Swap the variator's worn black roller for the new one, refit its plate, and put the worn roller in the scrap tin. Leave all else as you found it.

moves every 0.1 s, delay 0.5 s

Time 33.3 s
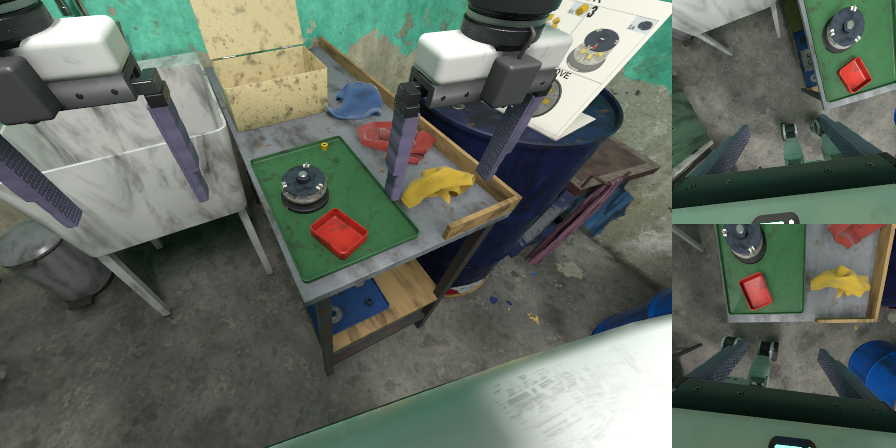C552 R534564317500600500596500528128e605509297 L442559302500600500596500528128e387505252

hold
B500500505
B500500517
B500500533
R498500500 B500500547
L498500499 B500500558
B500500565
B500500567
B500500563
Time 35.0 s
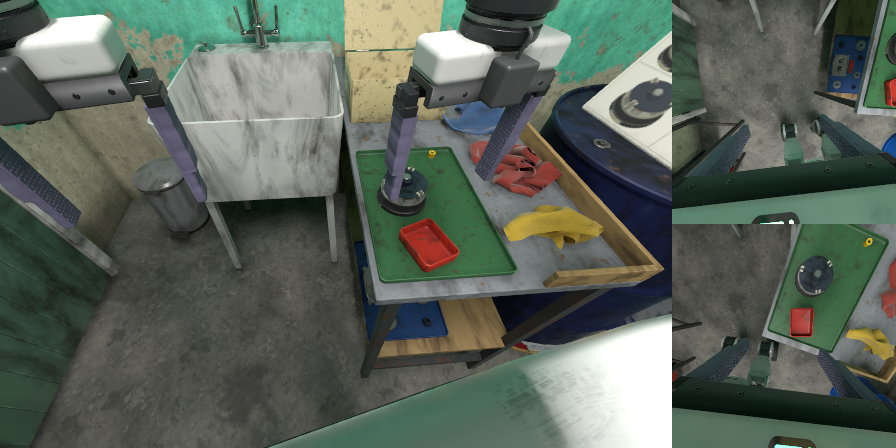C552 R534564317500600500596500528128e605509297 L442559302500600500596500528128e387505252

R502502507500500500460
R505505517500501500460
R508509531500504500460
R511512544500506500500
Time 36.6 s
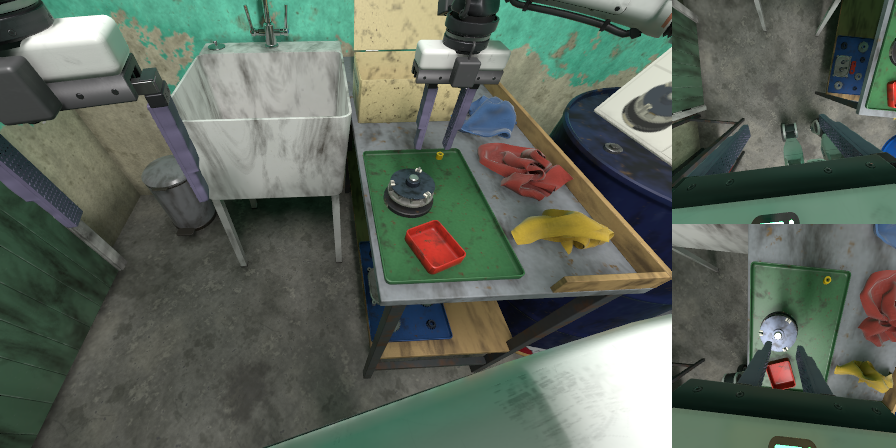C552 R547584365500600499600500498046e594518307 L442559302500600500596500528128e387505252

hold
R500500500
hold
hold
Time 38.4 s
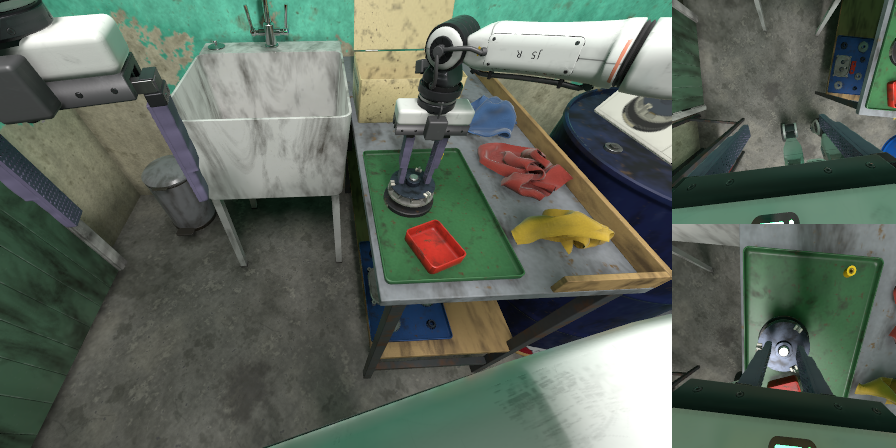C552 R542605363500600500600500498046e593525309 L442559302500600500596500528128e387505252

hold
hold
hold
hold
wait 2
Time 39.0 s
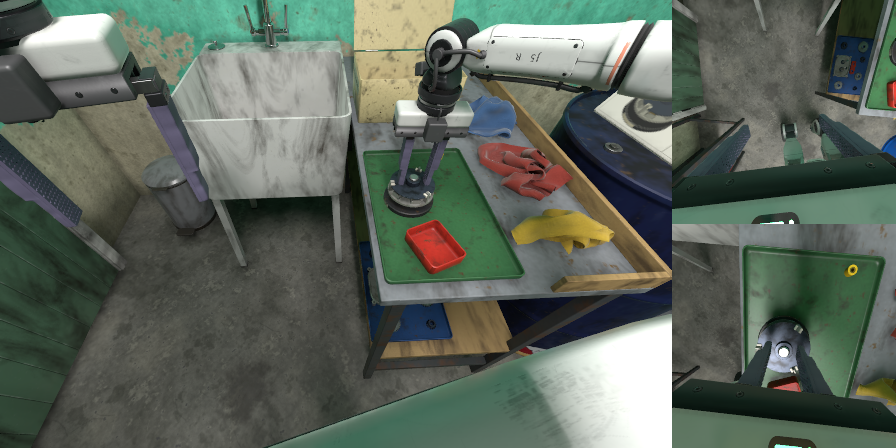C552 R542606363500600500600500498040e593526309 L442559302500600500596500528128e387505252

hold
R500497500
R500493500
R500486500500500501500
R503480499
R515479491
R530483482
R541490475
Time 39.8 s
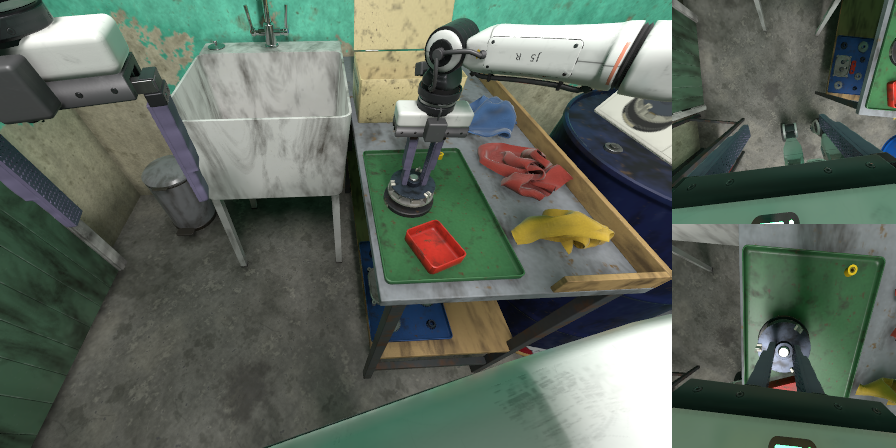C552 R542605363500600500600500498032e593525309 L442559302500600500596500528128e387505252

R546498472
R545511473
R539523476
R524536485
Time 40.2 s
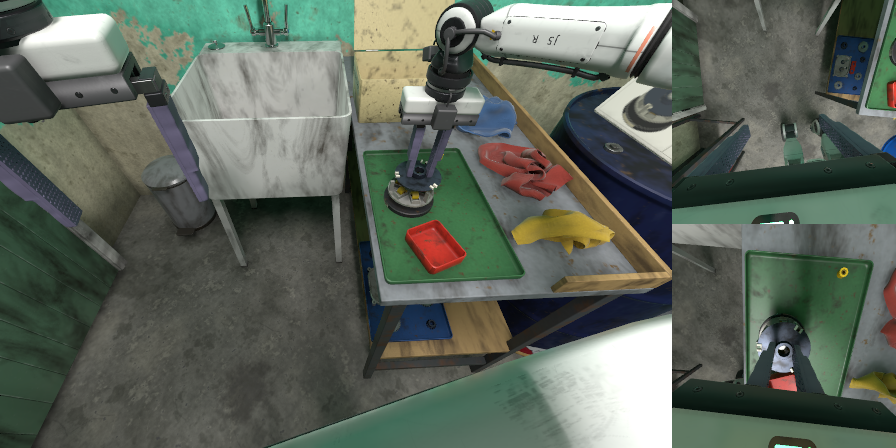C552 R547597360500600500600500498032e601523304 L442559302500600500596500528128e387505252

R509543494e503508497
R501535499
R500521501
R500512500
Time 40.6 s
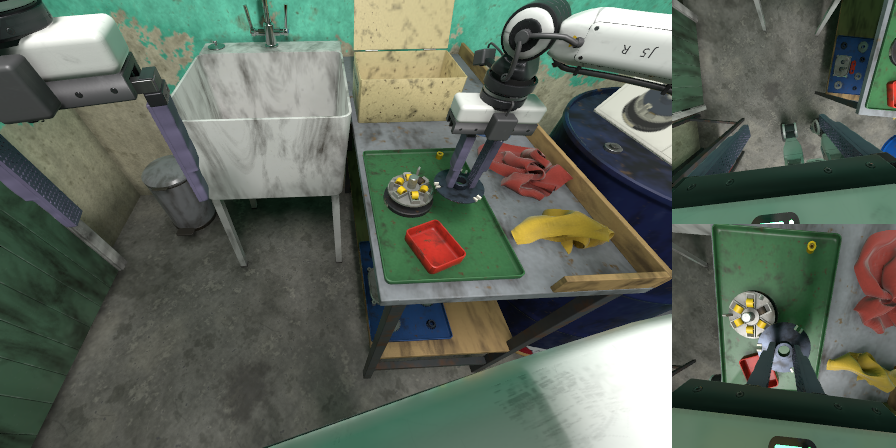C552 R566599349499600501600501498032e617527290 L442559302500600500596500528128e387505252

R500507500
R500504500
R500502500
hold
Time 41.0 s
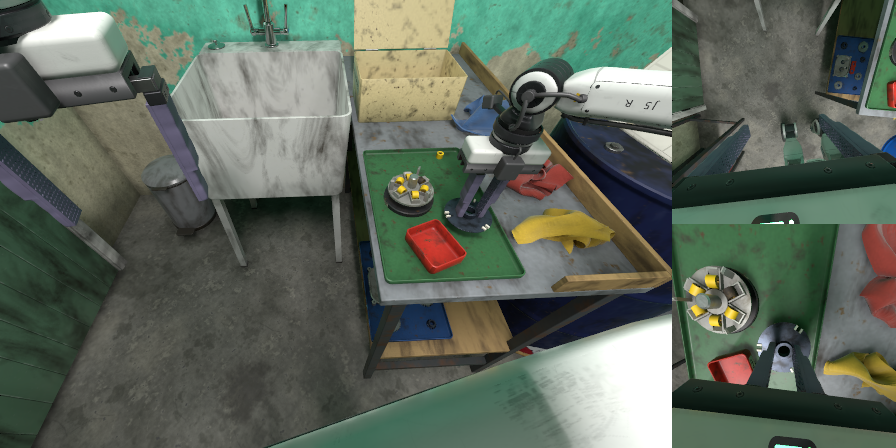C552 R570615346500600500600500498032e617529290 L442559302500600500596500528128e387504252

hold
R500500500500500500511
hold
hold
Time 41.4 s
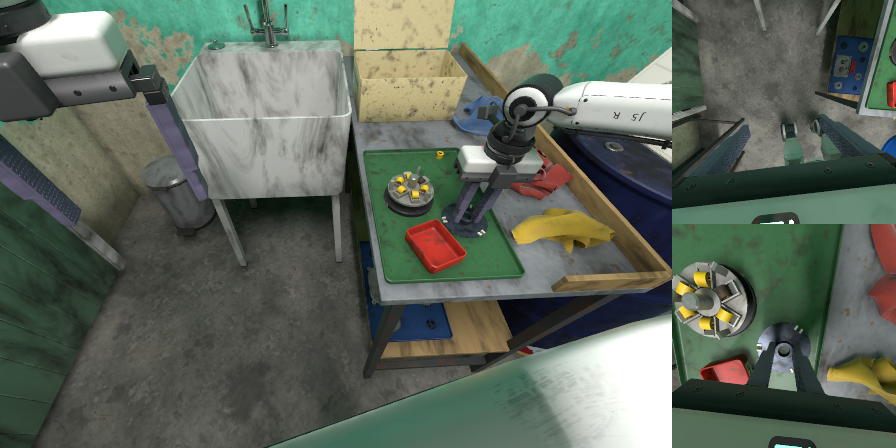C552 R570618346499600500600501498032e617530290 L442559302500600500596500528128e387504252

hold
hold
hold
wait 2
R500492499
